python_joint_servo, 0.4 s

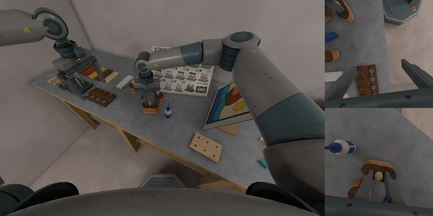R joints 96 6 -103 91 -85 77 -96, 566 78 78, 0 0 -100, -2 100 0, 30. L joints 119 57 -113 113 -75 87 -62, 536 341 218, -1 0 -100, -92 40 1, 125. Torso joints 741. Base. Head 0 52. Camera 132 2 579, 62 0 -79, 0 -100 0
right.servo_j([1.668, 0.096, -1.802, 1.596, -1.479, 1.346, -1.684])
right.gripper.move(0.030)
left.servo_j([2.083, 1.002, -1.964, 1.968, -1.305, 1.515, -1.078])
left.gripper.move(0.125)
torso.move(0.741)
base.move(0.000, 0.000, 0.000)
head.move(0.000, 0.902)

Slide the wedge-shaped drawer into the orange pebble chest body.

right.servo_j([1.673, 0.097, -1.798, 1.597, -1.473, 1.351, -1.685])
